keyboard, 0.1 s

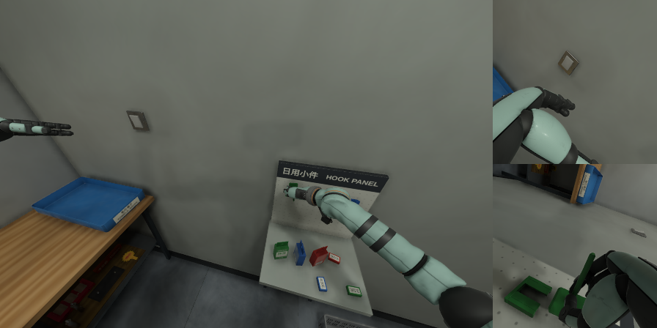R 189 464 493, 14 48 86, -99 0 16, 0, tips 15 31 91, 16 46 92, 5 38 54. L -375 126 304, 85 26 47, 53 -30 -79, 81, tips 13 10 103, 18 -89 104, 3 -89 105. Base. Camera 750, 0 57 82, 100 0 0

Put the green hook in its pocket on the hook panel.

R> w2 j1
